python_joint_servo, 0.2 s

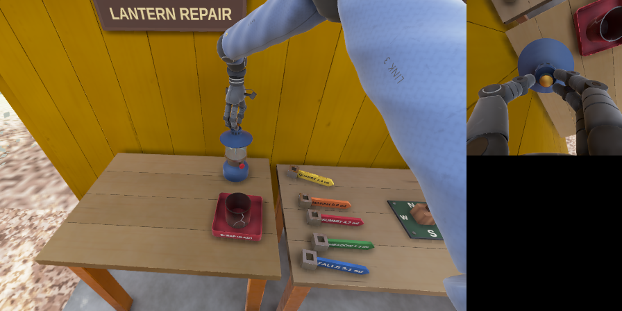R joints 118 -7 -147 62 -43 50 12, 975 61 315, 0 -1 -100, -91 42 0, 33, tips 0 -29 177, 15 27 178, -15 27 178. Torso joints 733. Camera 144 6 800, 77 7 -63, 8 -100 0
arm.servo_j([2.062, -0.128, -2.568, 1.083, -0.754, 0.879, 0.203])
arm.gripper.move(0.033)
arm.move_thumb(0.000, -0.029, 0.177)
arm.move_index(0.015, 0.027, 0.178)
arm.move_middle(-0.015, 0.027, 0.178)
torso.move(0.733)

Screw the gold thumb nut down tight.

arm.servo_j([2.067, -0.132, -2.580, 1.088, -0.729, 0.884, -0.198])
arm.move_thumb(0.000, -0.029, 0.176)
